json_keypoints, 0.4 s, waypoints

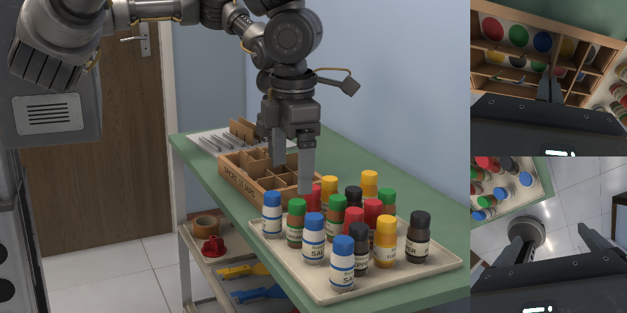R 419 -427 1052, 0 0 -100, 0 -100 0, 110. L 545 66 861, 0 0 -100, 19 -98 0, 2. Base. Camera 167 -1150 1375, 21 91 -36, 97 -23 -2
{"right": {"points": [419.1, -426.9, 1171.8, 419.1, -361.9, 1051.8, 419.1, -491.9, 1051.8]}, "left": {"points": [545.0, 65.6, 981.4, 547.0, 54.7, 861.4, 542.7, 76.5, 861.4]}, "base": [0.0, 0.0, 0.000]}

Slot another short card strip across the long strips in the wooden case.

{"right": {"points": [419.5, -426.9, 1171.6, 419.5, -361.8, 1051.6, 419.5, -491.8, 1051.6]}, "left": {"points": [545.5, 65.7, 956.2, 547.2, 55.6, 836.2, 543.3, 75.6, 836.2]}}
